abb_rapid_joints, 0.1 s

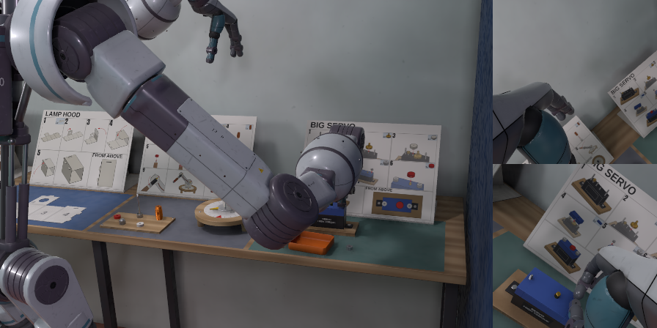R joints 26 43 -13 89 48 -60 -6, 691 -443 82, -1 -1 -100, 97 25 -1, 3, tips 25 41 132, 27 73 135, 9 55 82. L joints 85 15 -58 110 43 -113 69, 635 -94 513, 0 0 -100, -100 0 0, 119, tips 21 14 152, 30 -130 154, 6 -130 154. Torso joints 553. Base. Camera -727 -1016 704, 80 51 -31, 52 -85 -5
T_ROB_R: MoveAbsJ [26.2,43.0,-12.9,89.0,48.3,-60.0,-6.5], vmax, fine, tool0;
T_ROB_R: g_MoveTo 2.6;
T_ROB_R: Set_thumb [24.8,40.8,132.5];
T_ROB_R: Set_index [27.2,72.9,135.0];
T_ROB_R: Set_middle [8.7,54.8,82.2];
T_ROB_L: MoveAbsJ [85.4,15.1,-57.9,109.5,43.3,-113.4,69.2], vmax, fine, tool0;
T_ROB_L: g_MoveTo 119.0;
T_ROB_L: Set_thumb [21.4,13.5,151.9];
T_ROB_L: Set_index [29.9,-129.6,153.6];
T_ROB_L: Set_middle [5.8,-130.2,154.5];
Set_torso [552.8];
Set_base [0.0,0.0,0.0];

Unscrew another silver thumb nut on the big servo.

T_ROB_R: MoveAbsJ [31.8,46.5,-18.8,81.3,69.6,-60.2,-34.6], vmax, fine, tool0;
T_ROB_R: g_MoveTo 0.2;
T_ROB_R: Set_thumb [24.7,50.0,129.5];
T_ROB_R: Set_index [28.2,65.0,132.0];
T_ROB_R: Set_middle [8.7,55.7,80.8];
T_ROB_L: MoveAbsJ [85.4,15.0,-58.0,109.3,43.3,-113.4,69.1], vmax, fine, tool0;
Set_base [-0.1,0.0,0.0];
